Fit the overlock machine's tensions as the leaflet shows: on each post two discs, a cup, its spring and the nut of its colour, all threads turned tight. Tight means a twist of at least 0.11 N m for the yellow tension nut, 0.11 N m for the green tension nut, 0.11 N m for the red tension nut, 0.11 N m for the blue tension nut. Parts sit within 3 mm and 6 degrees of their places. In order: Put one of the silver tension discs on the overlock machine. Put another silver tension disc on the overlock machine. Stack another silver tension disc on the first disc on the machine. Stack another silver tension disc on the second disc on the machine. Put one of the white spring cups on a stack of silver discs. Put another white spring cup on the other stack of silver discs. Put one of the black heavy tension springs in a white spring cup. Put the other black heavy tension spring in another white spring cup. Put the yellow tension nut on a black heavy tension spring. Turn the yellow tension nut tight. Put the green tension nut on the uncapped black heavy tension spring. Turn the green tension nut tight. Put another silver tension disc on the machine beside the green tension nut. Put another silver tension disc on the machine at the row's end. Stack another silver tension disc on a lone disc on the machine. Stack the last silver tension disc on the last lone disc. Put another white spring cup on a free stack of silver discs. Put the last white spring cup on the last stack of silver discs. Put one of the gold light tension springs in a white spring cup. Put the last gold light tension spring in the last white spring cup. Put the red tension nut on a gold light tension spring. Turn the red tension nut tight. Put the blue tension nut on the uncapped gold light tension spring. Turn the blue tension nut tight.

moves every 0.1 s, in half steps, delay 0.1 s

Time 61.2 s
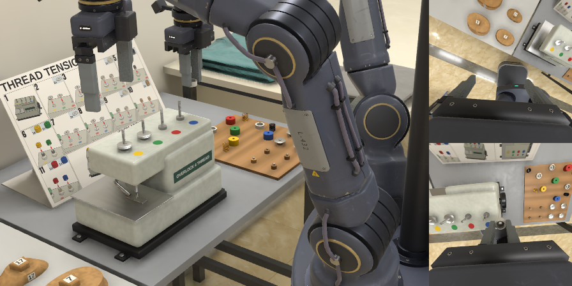C526 R477633604501600500560499580023e556565601 L458596497500600500528500596110e522563460

R436482408
R433494405
R432504407
R432512407
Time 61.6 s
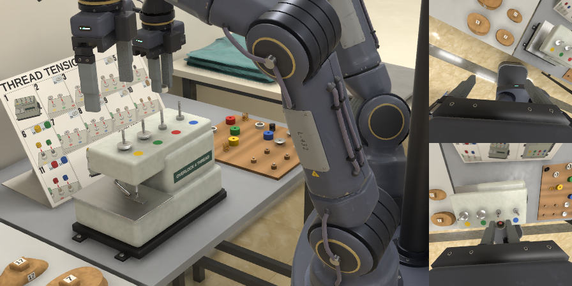C526 R463632585501600501559499580023e542568594 L458596497500600500528500596110e522563460

R435516410
R441520416
R453520431
R471520457
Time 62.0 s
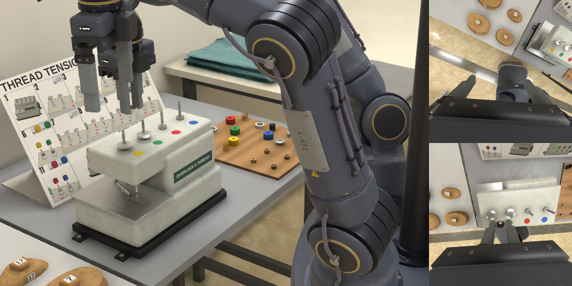C526 R452636570501600501559499580023e528573586 L458596496500600500528500596110e522563460

R489518483
R497514497
R500508500
hold
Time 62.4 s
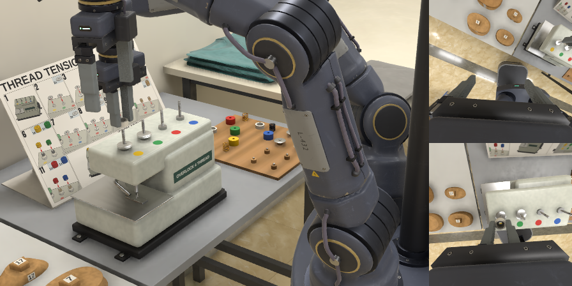C526 R450639568500600500559500580023e526574584 L458596496500600500528500596110e522563460

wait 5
R504498501
hold
hold
hold
